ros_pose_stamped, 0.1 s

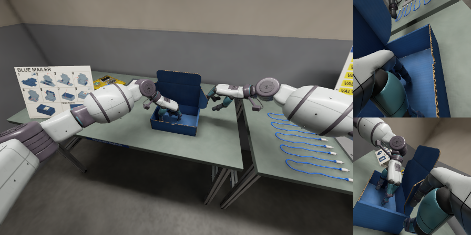R 745 -180 148, 23 41 -88, 43 77 47, 16, tips 21 31 153, 23 82 155, 9 54 93. L 757 34 22, 1 0 -100, -18 98 0, 52, tips 21 -7 153, 21 -106 154, 9 -54 89. Base. Camera 199 -1 586, 72 0 -70, 0 -100 0
right_pose: {position: {x: 0.7448, y: -0.1804, z: 0.1475}, orientation: {x: 0.243, y: 0.940, z: 0.232, w: 0.060}}
right_gripper: {position: 0.0162}
right_thumb: {thumb_x: 0.0213, thumb_y: 0.0315, thumb_z: 0.1531}
right_index: {index_x: 0.0228, index_y: 0.0820, index_z: 0.1550}
right_middle: {middle_x: 0.0086, middle_y: 0.0542, middle_z: 0.0930}
left_pose: {position: {x: 0.7568, y: 0.0342, z: 0.0223}, orientation: {x: -0.088, y: 0.996, z: -0.001, w: 0.005}}
left_gripper: {position: 0.0521}
left_thumb: {thumb_x: 0.0214, thumb_y: -0.0075, thumb_z: 0.1530}
left_index: {index_x: 0.0210, index_y: -0.1061, index_z: 0.1541}
left_middle: {middle_x: 0.0086, middle_y: -0.0540, middle_z: 0.0892}
base: {forward: 0.0000, left: 0.0000, turn_left: 0.000}

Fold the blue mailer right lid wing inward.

right_pose: {position: {x: 0.7498, y: -0.1513, z: 0.1465}, orientation: {x: 0.241, y: 0.940, z: 0.233, w: 0.058}}
right_gripper: {position: 0.0173}
right_thumb: {thumb_x: 0.0213, thumb_y: 0.0315, thumb_z: 0.1539}
right_index: {index_x: 0.0228, index_y: 0.0850, index_z: 0.1550}
right_middle: {middle_x: 0.0086, middle_y: 0.0543, middle_z: 0.0932}
left_pose: {position: {x: 0.7563, y: 0.0358, z: 0.0073}, orientation: {x: -0.088, y: 0.996, z: 0.014, w: 0.001}}
left_gripper: {position: 0.0514}
left_thumb: {thumb_x: 0.0214, thumb_y: -0.0088, thumb_z: 0.1531}
left_index: {index_x: 0.0219, index_y: -0.1071, index_z: 0.1545}
left_middle: {middle_x: 0.0086, middle_y: -0.0540, middle_z: 0.0897}
base: {forward: -0.0001, left: 0.0001, turn_left: 0.000}
